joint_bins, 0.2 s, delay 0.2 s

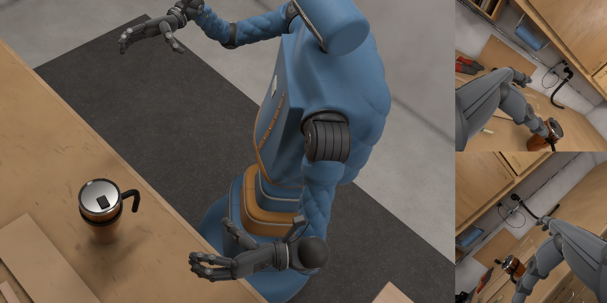R joints 41 24 -19 122 -123 62 -100, 505 -47 366, 1 97 -23, 100 -1 -1, 96, tips 16 -37 106, 32 130 106, 6 131 107, -20 131 104. L joints 1 27 75 133 76 -82 61, 331 520 367, 81 -55 -21, -58 -81 -8, 96, tips 17 13 122, 29 -106 123, 6 -107 125, -18 -107 121. Torso joints 416. Camera 430 963 1314, -12 -58 -81, -99 1 14

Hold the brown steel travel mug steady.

128 128 128 128 128 128 128 255 128 128 128 128 128 128 128 128 128 128 128 128 134 131 106 99 134 135 99 255 128 128 128 128 128 128 128 128 128 128 128 128 128
